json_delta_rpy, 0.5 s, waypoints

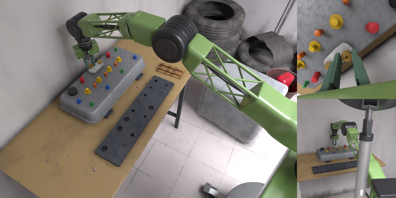R 1120 245 129, -1 0 -100, 27 96 0, 23. Camera 301 666 933, 44 -46 -77, -72 -70 0

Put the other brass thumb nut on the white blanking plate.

{"arm": {"position": {"x": -1.0, "y": -0.7, "z": -4.2}, "rotation": {"roll": 0.2, "pitch": -0.2, "yaw": 0.1}, "grip": 0.13}}
